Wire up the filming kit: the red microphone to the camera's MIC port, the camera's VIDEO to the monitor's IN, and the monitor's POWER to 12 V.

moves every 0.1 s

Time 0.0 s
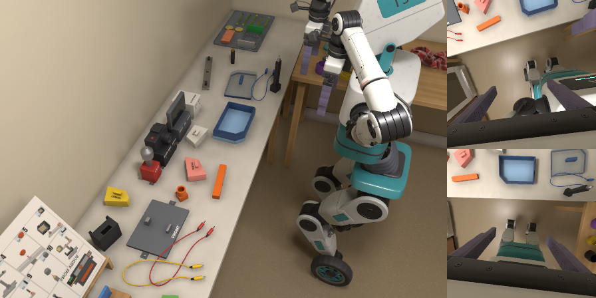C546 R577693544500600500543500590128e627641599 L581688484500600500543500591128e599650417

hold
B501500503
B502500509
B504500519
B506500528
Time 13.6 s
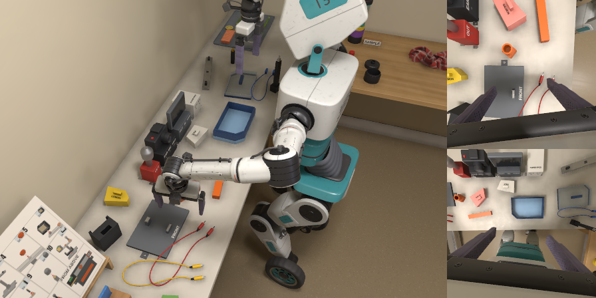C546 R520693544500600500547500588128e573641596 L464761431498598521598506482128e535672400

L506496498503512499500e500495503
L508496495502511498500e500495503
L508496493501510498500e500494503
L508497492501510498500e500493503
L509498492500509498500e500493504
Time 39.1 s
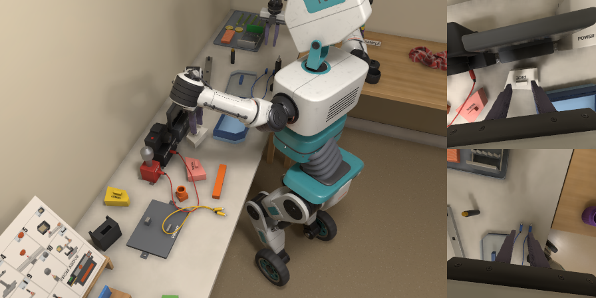C546 R556748669498600501596503473030e626679637 L470770537500600500536500593048e472667470

L499523500
L500517501
L500509501
L500502500
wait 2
L500500500500501500480
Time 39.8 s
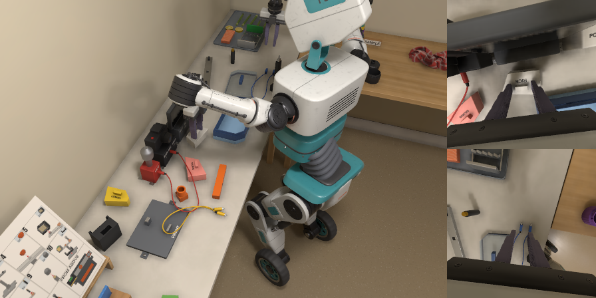C546 R556748669498600501596503473030e626679637 L470776537500600500536500593048e470670473

hold
hold
hold
hold
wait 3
L501499499
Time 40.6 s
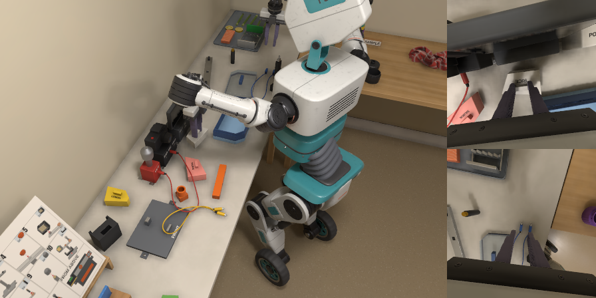C546 R556748669498600501596503473030e626679637 L470776537500600500537500593032e470670473

L502497498
L505497496
L509498494
L509499494
L508500494
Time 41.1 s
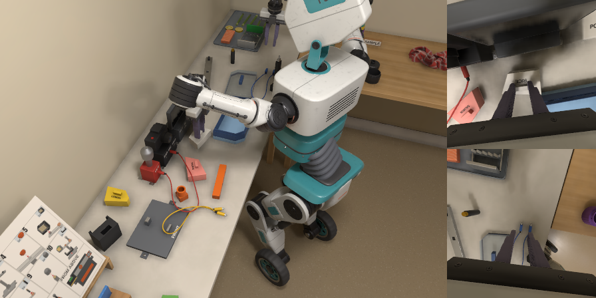C546 R556748669498600501596503473030e626679637 L473775535500600500537500593032e471669470

L505501496
L502502498
L501502500
hold
hold
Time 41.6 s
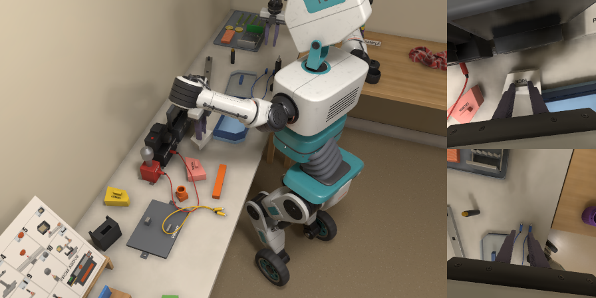C546 R556748669498600501596503473030e626679637 L475776534500600500537500593032e471669470

hold
L500500500500500500510
hold
hold
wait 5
R500507500500500500496 L502492500502500499488
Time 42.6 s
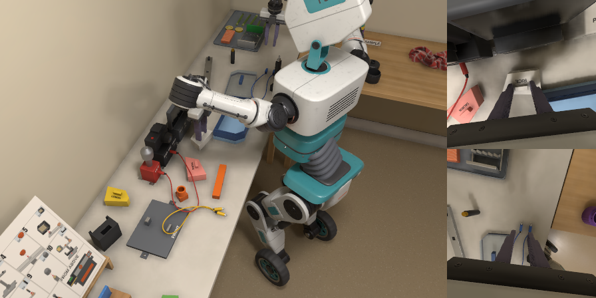C546 R556748669498600501596503473030e626679637 L475776534500600500537500593042e471669470

R500516500 L504482500504501499500
R500526500 L506472501506503499500
R499533500501500501500 L507463504509504499500
R499536500 L508455513515506497500
R500534500 L508450523520508495500
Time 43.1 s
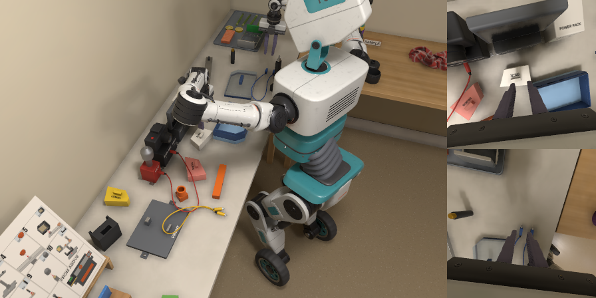C546 R556762669497600501596503473026e626685639 L478758536503599517543483589030e475673452

R500528500500500501500 L507448531523509493500
R500520500 L506448536524509492500
R499509500 L507447537525508490500
R500502500 L507447536524508489500
L506448534523507488500
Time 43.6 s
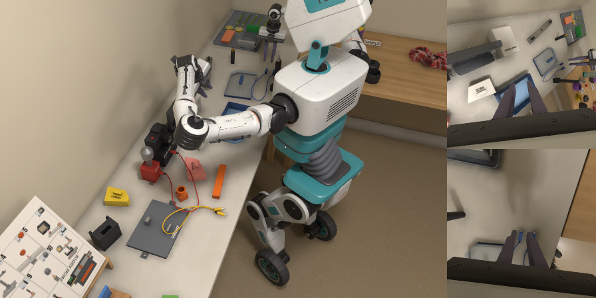C546 R556771669496600501596504473026e626689640 L482729555524579556549441564030e475684443

L506450532522506487500
L505456527519505488500
L504465522515504490500
L504480515510503492500
L502493509507502494500
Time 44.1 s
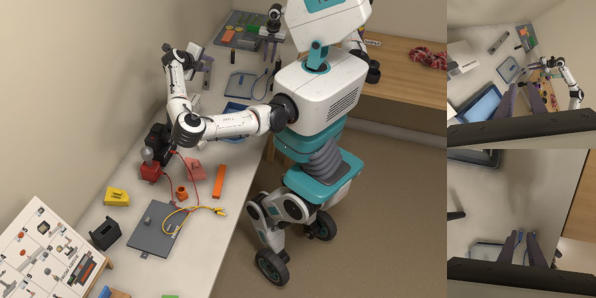C546 R556771669496600501596504473026e626688640 L485708568543552574539416537030e473684446

hold
L500501501
hold
hold
hold
hold
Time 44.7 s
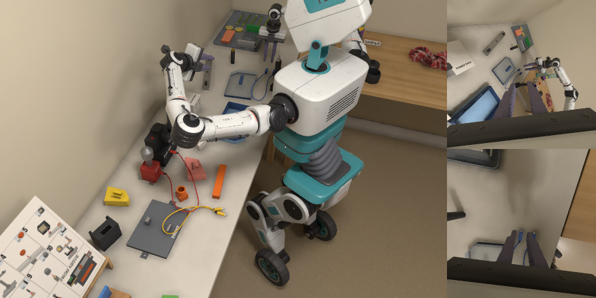C546 R556771669496600501596504473026e626688640 L485708569545549575537414534030e473685446

R499508500500500499500
R499517500499501498500e491502500
R499523501e489505501 L500500500
R499524501500500498500e490511502
R499523500e493512502
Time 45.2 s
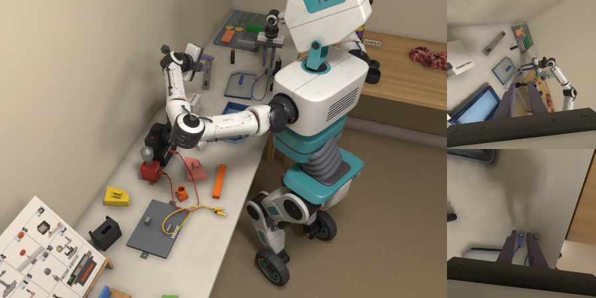C546 R555780669499600500596501472026e622691641 L485708569545549575537414534030e473685446

R499518500500500500500e496507501
R500510500e500503500
hold
hold
hold
hold
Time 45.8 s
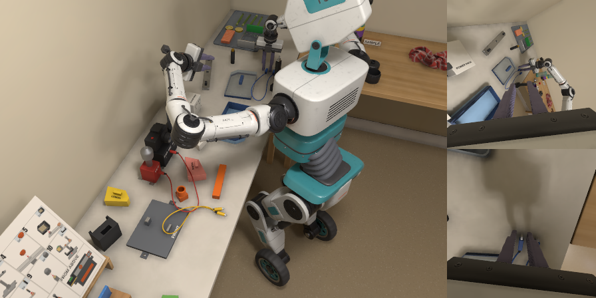C546 R555785669499600500596501472026e621694641 L485708569545549575537414534030e473685446

R500500500500500500474
hold
hold
hold
hold
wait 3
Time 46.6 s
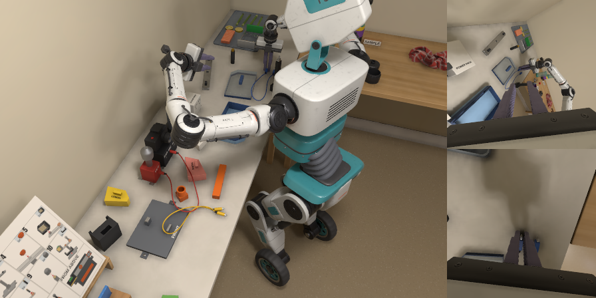C546 R555785669499600500596501472010e621694641 L485708569545549575537414534030e473685446

R500490500500499500500 L501501501500500500503
R500478500500498501500 L501501502
R499464499500496502500 L502501503
R497453498500494503500 L502501503
R492446492501492504500 L502502503
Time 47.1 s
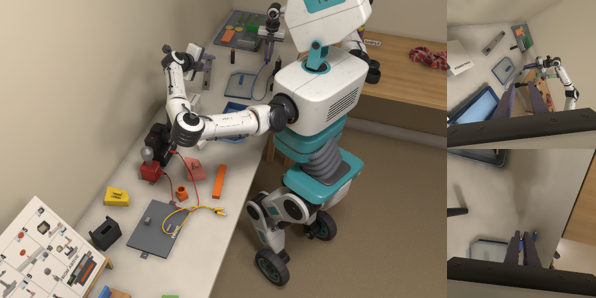C546 R554767668495600501598505479010e625688640 L486709571545549575537414534033e472685447

R487443486501490505500 L501502503
R480445479501487506500e503478493 L502502503
R475449473500485507500e499479493 L502502503
R470454467500484508500e495483494 L502502504
R467460463499484508500e491487495 L503503505
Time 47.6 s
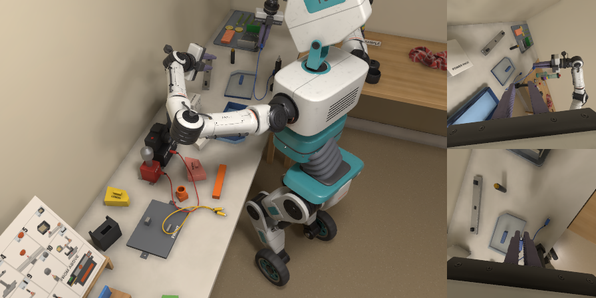C546 R541739654482598499598518506010e627677637 L487710573545549575537414534033e472684448

R464467459499483508500e487490495 L503503505
R461473456498483509500e483492496 L503503504
R459480453497483509500e480495496 L503503504e498503503
R459485452497484508500 L503503505e497504503
R458490451497485508500 L502503505e497504503
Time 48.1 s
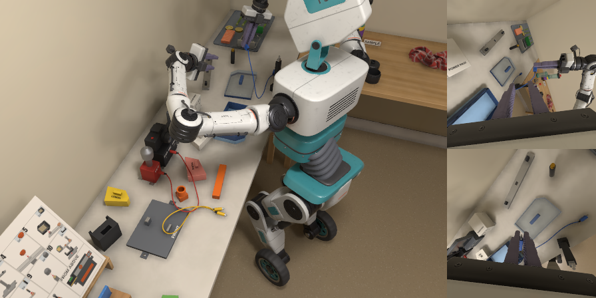C546 R519727628469594488588533535010e616673634 L488712575545549575537414534033e471684450

R458493450497485508500 L502502504
R459494450496484508500 L502502503
R459494451495485507500 L501501502501500500500
R463494455495486506500 L501502502
R468495460496488506500e471504489 L501502503
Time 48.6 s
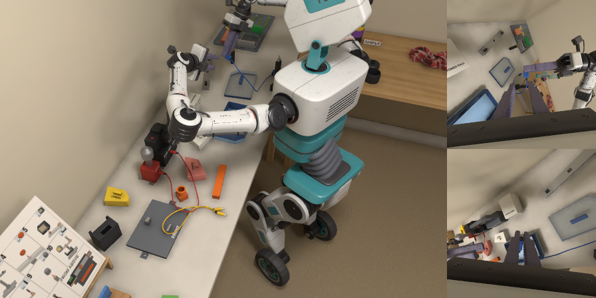C546 R497723601464588471570547555010e597675629 L489713577545548575537413533033e470684452

R476496471497492504500 L502502503
R484497481499495503500 L502501503
R492499490
hold
R500500500499500500500
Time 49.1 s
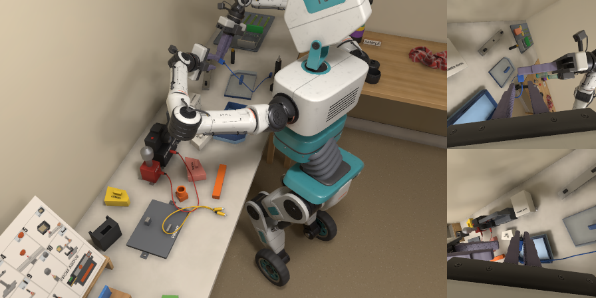C546 R492722594462587467564550558010e590676626 L490713578545548575537413533033e470684453

hold
hold
hold
hold
hold
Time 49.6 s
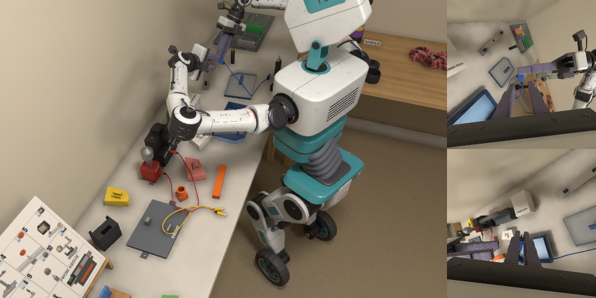C546 R491723594463586466564550558010e590676626 L490713578545548575537413533033e470684453

hold
L501501501
L504505507
L508510514
L511514520e493498518
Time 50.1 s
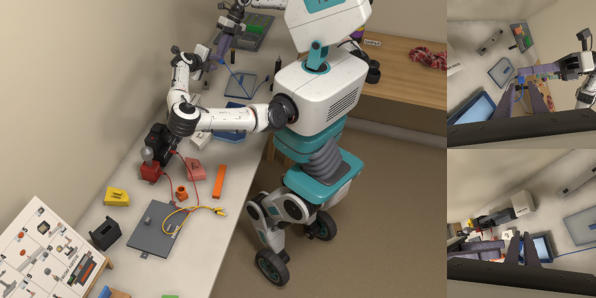C546 R491722594463586466564550558010e590676626 L492716582545548575537413533033e469682455

L513515522e493497522
L512513519500500501500e495496520
L509509515
L505505508500500500500
hold
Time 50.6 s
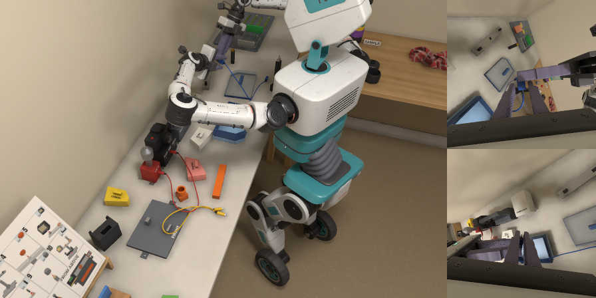C546 R491723594463586466564550558010e590676626 L497722590545549575538414533033e467681465

hold
hold
hold
hold
hold
